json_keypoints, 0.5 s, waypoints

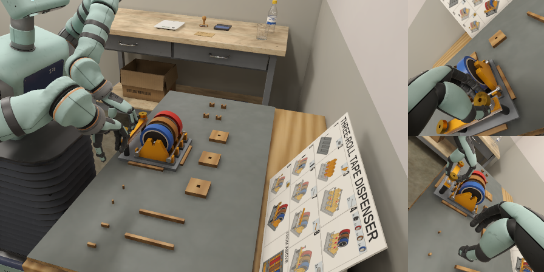R 509 -249 173, 0 0 -100, 32 95 0, 36, tips 13 15 105, 20 64 105, 5 63 105. L 445 -67 119, 0 0 -100, -96 -26 0, 20, tips 13 -22 105, 20 -55 105, 5 -54 105. Base. Camera 853 -788 621, -18 82 -54, 97 25 5
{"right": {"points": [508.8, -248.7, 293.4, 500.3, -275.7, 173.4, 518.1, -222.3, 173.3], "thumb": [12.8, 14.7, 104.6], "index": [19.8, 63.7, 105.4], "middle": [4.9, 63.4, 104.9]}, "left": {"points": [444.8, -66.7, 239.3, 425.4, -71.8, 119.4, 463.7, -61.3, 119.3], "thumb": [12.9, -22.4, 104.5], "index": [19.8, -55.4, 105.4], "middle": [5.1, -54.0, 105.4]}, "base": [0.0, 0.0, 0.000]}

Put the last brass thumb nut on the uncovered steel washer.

{"right": {"points": [508.7, -248.1, 293.6, 500.3, -275.3, 173.6, 518.1, -221.7, 173.5], "thumb": [12.9, 14.4, 104.6], "index": [19.8, 63.9, 105.3]}, "left": {"points": [444.9, -65.7, 233.6, 432.3, -69.1, 113.6, 456.3, -62.6, 113.5], "thumb": [12.9, -33.4, 101.5], "index": [18.8, -49.9, 103.4], "middle": [5.1, -48.0, 102.4]}}
